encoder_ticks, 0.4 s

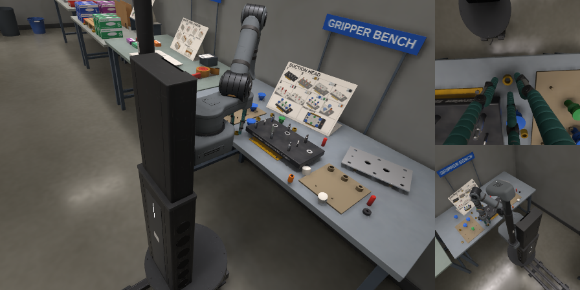R joints -9 -28 39 142 2 -1 -5, 406 165 35, 0 0 -100, -63 77 0, 46. Torso joints 784. Base. Camera -408 -629 748, 53 61 -59, 79 -60 8
1947,1733,2487,3667,2073,2038,1997,46,784,0,0,2048

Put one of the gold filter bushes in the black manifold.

1945,1733,2541,3668,2054,1975,2050,46,784,0,0,2048
